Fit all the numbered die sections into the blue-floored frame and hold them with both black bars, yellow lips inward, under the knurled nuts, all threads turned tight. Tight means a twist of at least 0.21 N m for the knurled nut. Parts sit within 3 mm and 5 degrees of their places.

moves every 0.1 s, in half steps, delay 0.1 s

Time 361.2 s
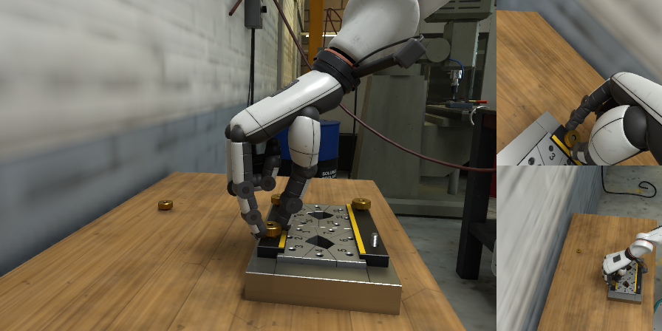C512 R505543366498600499400498492005t512546678i535582679m509563599r486558588l469558579e632432381

Rt515512496i492488495
Rt513514496i494487495
Rt510516496i497486496
Rt504501500i498500500
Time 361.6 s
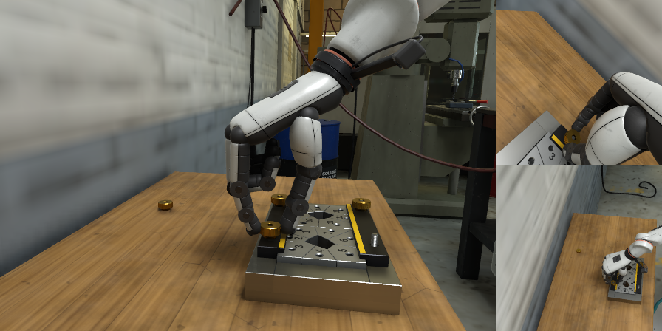C512 R505543366498600499400498492011t525542678i523585679m509563599r486558588l469558579e632432381

Rt502497500i499503500
Rt500497499i501503499
Rt494498499i507502499
Rt485502500i514499500
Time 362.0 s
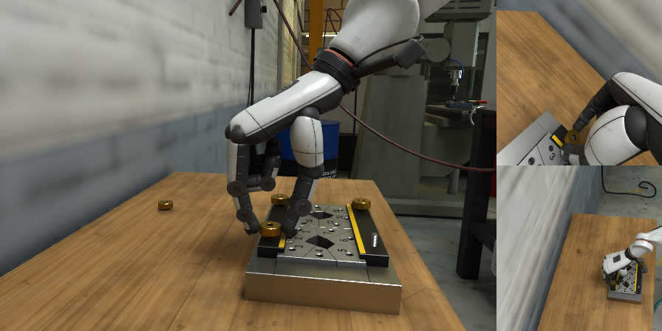C512 R505543366498600499400498492014t527540677i523588678m509563599r486558588l469558579e632432381

Rt481507500i518494500
Rt485510500i514491500
Rt495510499i505490499
Rt504511499i496489498
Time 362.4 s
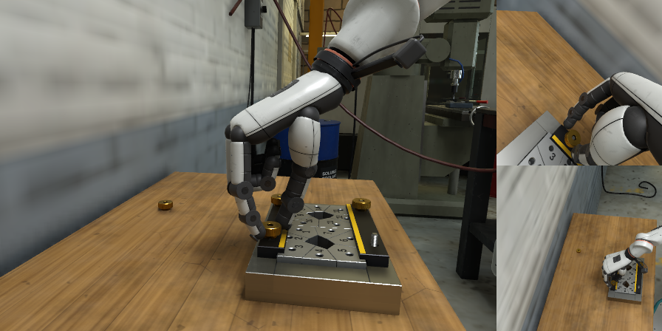C512 R505543366498600499400498492004t506547677i543581679m509563599r486558588l469558579e632432381

Rt509512499i492488497
Rt511509500
Rt511508499i494492497
Rt512508498
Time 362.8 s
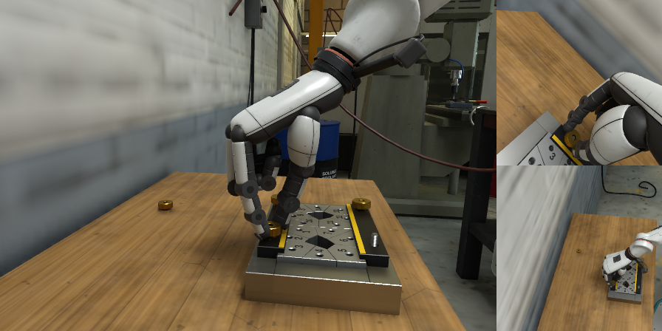C512 R505543366498600499400498492000t508549678i539577679m509563599r486558588l469558579e632432381

Rt513508497i493492496
Rt514509497i492492496
Rt515510497i491492496
Rt514512497i491490496
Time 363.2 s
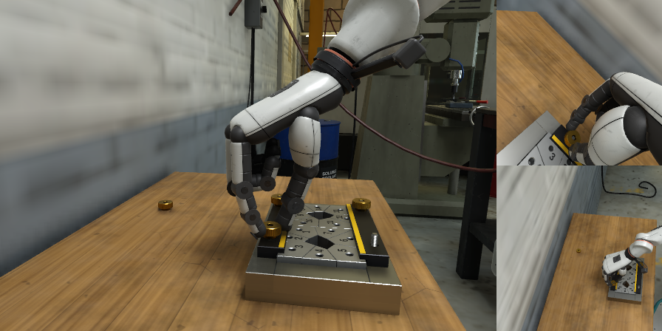C512 R505543366498600499400498492006t514545677i533582679m509563599r486558588l469558579e632432381

Rt513513496i493488496
Rt511515496i495487496
Rt506501499i497500499
Rt504498499i498502499
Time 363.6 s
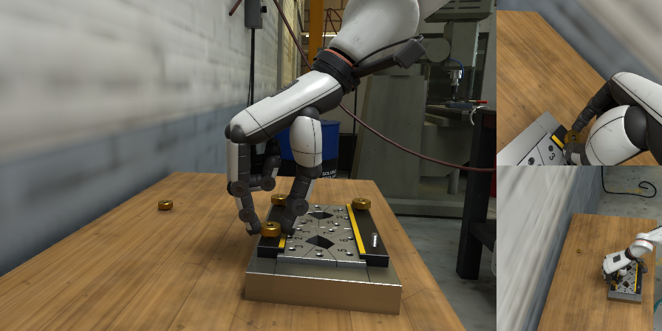C512 R505543366498600499400498492011t524543678i523585679m509563599r486558588l469558579e632432381

Rt502497499i499503499
Rt497498500i504502500
Rt488500500i512500500
Rt481505500i517496500
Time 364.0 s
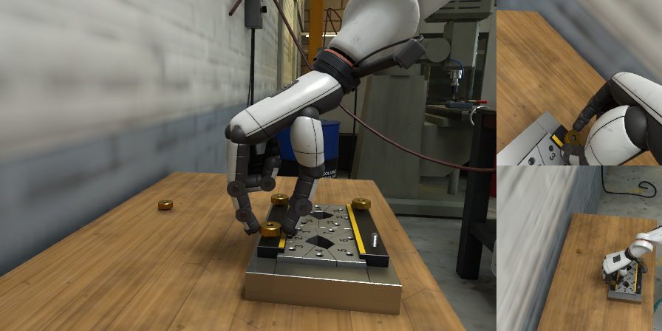C512 R505543366498600499400498492015t525540677i524588679m509563599r486558588l469558579e632432381

Rt482509500i516492500
Rt491510500i509491500
Rt501511499i499489498
Rt508512499i493487497
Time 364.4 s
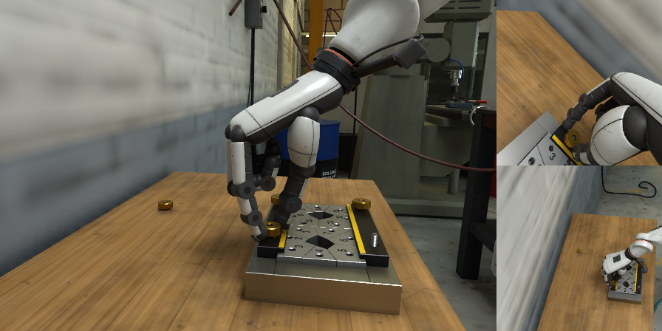C512 R505543366498600499400498492002t506548677i543580679m509563599r486558588l469558579e632432381

Rt510513498i492488496
Rt512509499i494491497
R501500502i494492497
Rt513508498i493492496
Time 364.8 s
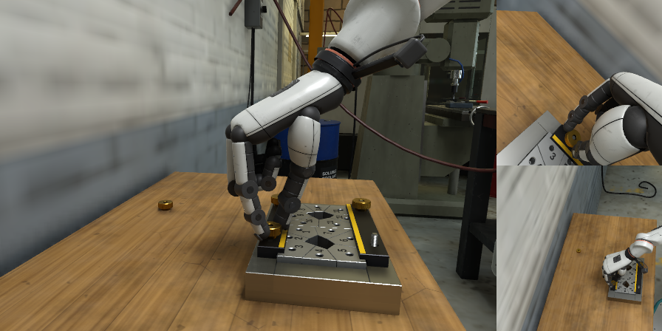C512 R505543366498600499400498492001t508548678i539578679m509563599r486558588l469558579e632432381

Rt514509497i492492496
Rt514510496i491491495
Rt514512496i491490495
Rt513513496i493488496
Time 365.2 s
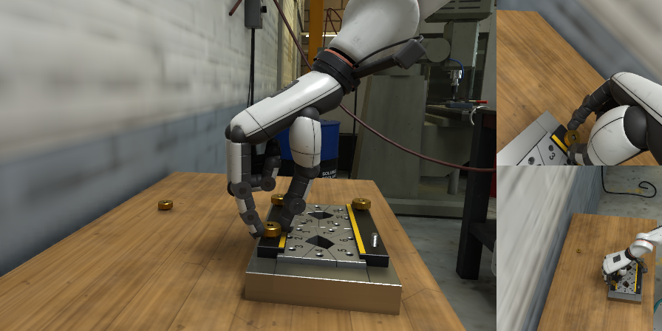C512 R505543366498600499400498492008t517544677i531584679m509563599r486558588l469558579e632432381

Rt511514496i495487496
Rt508515496
Rt503499500i497501500
Rt502496500i499504500
